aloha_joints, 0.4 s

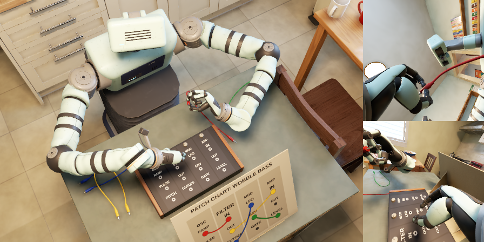R joints 96 61 -46 95 138 -84 45, 532 -66 171, -37 33 -87, 68 74 0, 12, tips 12 22 105, 13 57 105, 5 36 63. L joints 96 64 -73 102 12 88 23, 422 36 255, -39 -92 -5, 37 -11 -92, 1, tips 15 -28 90, 16 -46 92, 5 -38 53. Torso joints 124. Base. Camera 988 -278 1414, -40 21 -89, 49 87 -2
[1.682, 1.110, -1.276, 1.781, 0.203, 1.537, 0.407, 0.01, 0.015, -0.028, 0.090, 0.016, -0.046, 0.092, 0.005, -0.038, 0.053, 1.669, 1.066, -0.797, 1.660, 2.406, -1.475, 0.782, 0.15, 0.012, 0.022, 0.105, 0.013, 0.057, 0.105, 0.005, 0.036, 0.063, 0.124, 0.000, 0.000, 0.000]

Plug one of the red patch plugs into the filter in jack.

[1.628, 1.076, -1.223, 1.863, 0.567, 1.356, 0.351, 0.00, 0.016, -0.033, 0.088, 0.017, -0.040, 0.089, 0.005, -0.037, 0.054, 1.669, 1.066, -0.797, 1.660, 2.406, -1.475, 0.782, 0.15, 0.012, 0.022, 0.105, 0.013, 0.057, 0.105, 0.005, 0.036, 0.063, 0.124, 0.000, 0.000, 0.000]
